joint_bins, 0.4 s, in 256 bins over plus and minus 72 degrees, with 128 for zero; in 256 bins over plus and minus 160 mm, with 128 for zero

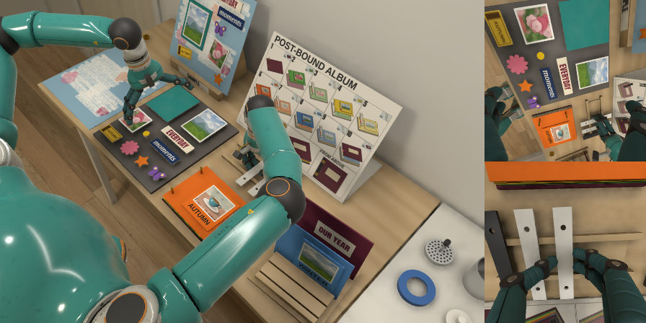R joints 116 34 -88 64 99 -79 -33, 609 -38 20, 1 0 -100, 7 100 1, 20, tips 0 -20 145, 12 18 146, -12 18 146. L joints 120 83 -78 112 -77 82 38, 504 223 171, 16 -10 -98, 93 -31 18, 126, tips 0 94 133, 12 -93 134, -12 -93 134. Torso joints 388. Base. Camera 46 -483 963, 46 41 -79, 67 -74 1

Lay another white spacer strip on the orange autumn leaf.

130 129 129 129 129 126 128 8 128 134 125 128 123 126 128 123 126 128 128 128 128 128 128 128 255 128 128 128 128 128 128 128 128 128 128 128 128 128
